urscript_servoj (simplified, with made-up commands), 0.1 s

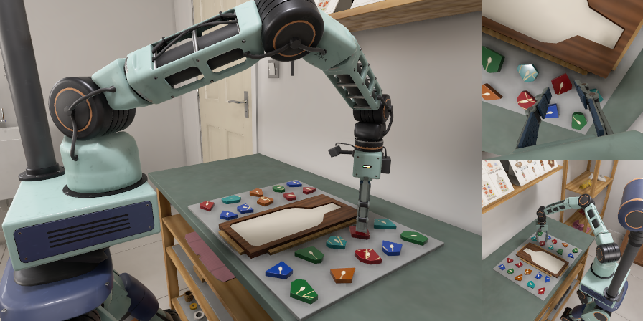R joints 43 66 50 80 -55 60 -110, 601 -139 57, 0 0 -100, 78 62 0, 58. Torso joints 346. Base. Camera -7 -606 419, 46 84 -27, 87 -49 -3
servoj([0.7507, 1.1544, 0.8801, 1.3969, -0.9579, 1.0409, -1.9209])
rq_move(147)
set_torso([0.346])
set_base([0.000, 0.000, 0.0000])

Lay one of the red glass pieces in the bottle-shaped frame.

servoj([0.7451, 1.1689, 0.8685, 1.3946, -0.9663, 1.0253, -1.9169])
